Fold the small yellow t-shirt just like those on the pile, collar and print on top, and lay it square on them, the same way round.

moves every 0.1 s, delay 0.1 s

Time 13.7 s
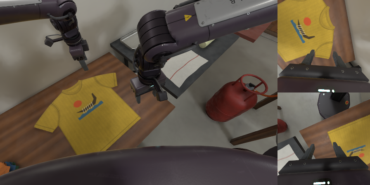C558 R507613310500600500410500456063e574512301 L434617363500600500478500598063e411524294

R488512492500495500500 L493509503500517500500e502511505
R488513493500495500495 L493510503500518500495e502512505
R488513493500495500500 L493510503500518500500
R488514492500495500496 L494511502501518500496
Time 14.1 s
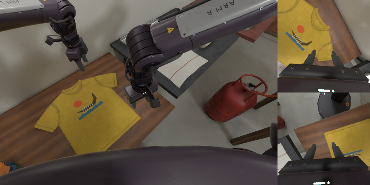C558 R501619307501600500414501449054e567514304 L431622365500600499505501600054e411528296

R489515492500495501500e483506506 L494512502501518500500e503513504
R489516492500495501500 L493513502500517500500e502517506
R489516493500495500500 L493514502500517500500e503517506
R489517492500495500500 L494515502500518501500e503516505
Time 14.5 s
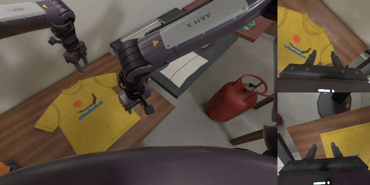C558 R496626305500600500418500443050e559517307 L428628367500600500532500595050e411533297

R489518492500496500500 L494515502500518500500
R489518492500496500500 L494515501500517500500
R490518492500495501500 L494515501501517500500e503514504
R491517493501495501500 L495515501501516500500e502519504
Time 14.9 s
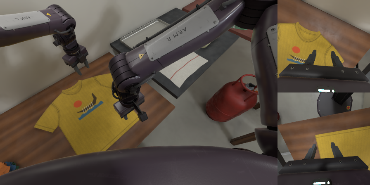C558 R491634301500600500422500437050e552523309 L425635368500600500556500583050e411538298

R493515493501496500500 L496513500500513501500e503516504
R494513494500497500500 L497511500500512500500
R495510495 L498509500500510500500
R497508496500498500500 L499506500500507500500
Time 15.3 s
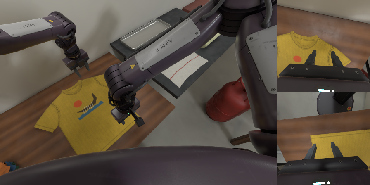C558 R488640299500600500425500434050e547527310 L423641369500600500570500571050e412543299

R498505497 L500503499500504500500
R499502498 L500502498501503500500
hold
R501500499
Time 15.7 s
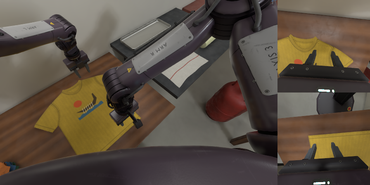C558 R487642299501600500426501432050e545528310 L422642369500600500574500567050e412543299

R501500499
hold
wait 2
R502499498 L501498498
L502498497
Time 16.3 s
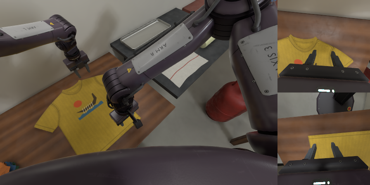C558 R487642299501600500426500432050e545528310 L422642369500600500574500567050e412543299

hold
hold
hold
R501503499500500501500 L501502498
R501507499 L502507498499500501500
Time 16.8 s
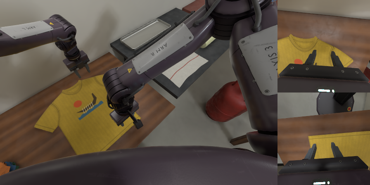C558 R487643299500600500426500432050e545528310 L423643368500600500574500568050e411543299

R502511499 L502511498
R502514499 L503514498
R501515498e501520505 L502515497
R500516498e501522505 L502515497
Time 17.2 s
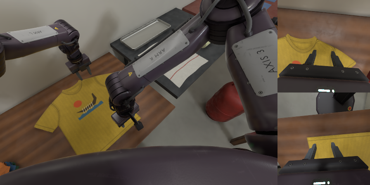C558 R487649298500600500426500432050e545534312 L423649368500600499574501567050e413547300

R501516499 L502514498
R501515499500499500500e501517503 L503515497
R501512498e503518503 L503512497
R501509498e503514502 L502508498
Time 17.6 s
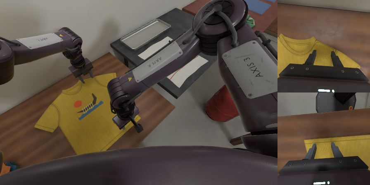C558 R487656298500600500427500432050e545542313 L424656367500600499574501568050e415551301

Re502508501 L502503498
R501501499
L501499498
hold
hold
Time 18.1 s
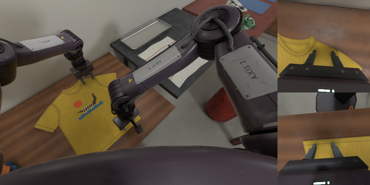C558 R487657298500600500427500432050e545544313 L424657367500600499574501568050e415552301

L501500499
R501501499 L501501499
L501502498
hold
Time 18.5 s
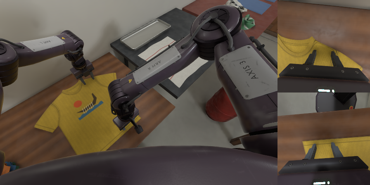C558 R487657298500600500427500432050e545544313 L424658367500600499574501567050e415553301

R501501499 L500500498
L500501499
hold
R501501500 L501501498
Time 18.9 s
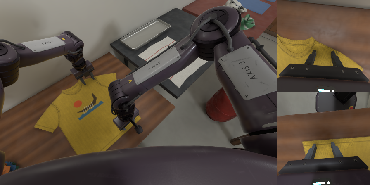C558 R487658298500600500427500432050e545545313 L424658368500600499574501568050e415553301

hold
R501501499 L501502498500499500500
hold
R501502500 L501501498500500500500
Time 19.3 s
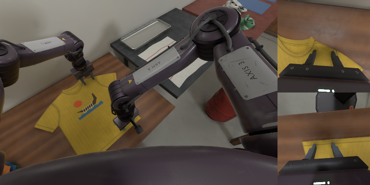C558 R487658298500600500427500432050e545545314 L424658368500600500573500568050e415553301

hold
R501501500500500500494 L501502498500500500494
hold
R501502500 L501501498
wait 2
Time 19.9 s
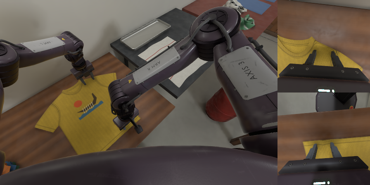C558 R487658298500600500427500432044e545545314 L424658368500600500573500568045e415553301

hold
R501502499500500500495 L501501498500500500495
hold
R501501499500500500495 L500501499500500500495
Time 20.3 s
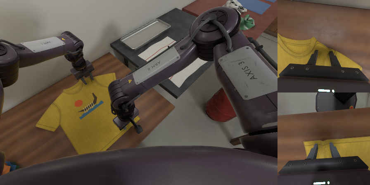C558 R487658298500600500427500432039e545545314 L424658368500600500573500568039e415553301

hold
R502502499500500500495 L501501498500500501495
hold
R501502499500500500494 L501501498500500500495
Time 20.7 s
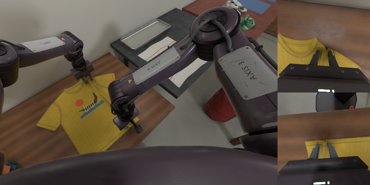C558 R487658298500600500427500432030e545545314 L424658368500600500573500568030e415553301

hold
R501502499500500500495 L501501498500500500494
hold
R502502499500500500495 L500501499500500500495
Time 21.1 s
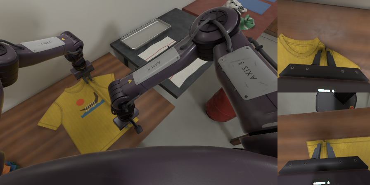C558 R487658298500600500427500432020e545545314 L424658368500600500573500568019e415553301

hold
R502502499500500500495 L501502498500500501495
hold
R501502499500500500495 L501501498500500500495
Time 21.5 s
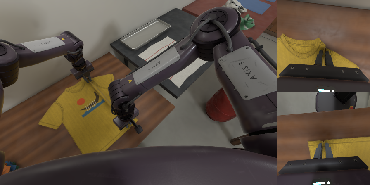C558 R487658298500600500427500432011e545545314 L424658368500600500573500568009e415553301

R501502499500500500495 L501502498500500500495
hold
hold
hold
L500502498499500500490
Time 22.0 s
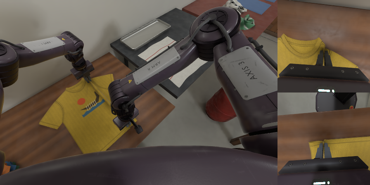C558 R487658298500600500427500432004e545545314 L424658368500600500573500568004e415553301

hold
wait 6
L501501498
hold
L500502498
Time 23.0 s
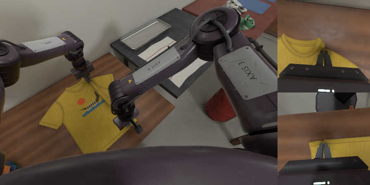C558 R487658298500600500427500432004e545545314 L424658368500600499573500568004e415553302

hold
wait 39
R502499499500501500500 L500499498501501500500
R501496498500502500500e505505501 L499495498501502500500
R500490497e508507502 L498489497e495500499
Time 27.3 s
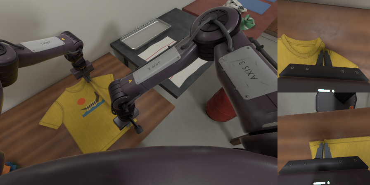C558 R487657298500600500426500433004e546546313 L424657368500600500574500567004e414552301

R499483496e507499501 L499482496
R499478496 L498478495
R498476496 L498475496
R499476497 L499475497
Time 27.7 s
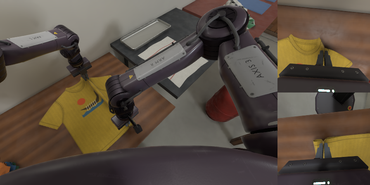C558 R486649297500600500426500433004e548543314 L422649367500600500574500567004e410548299

R500476498 L500475497
R501476499 L500475497
R502475500500499499500 L500475498
R503475501500498499500e502479496 L499475497501498499500
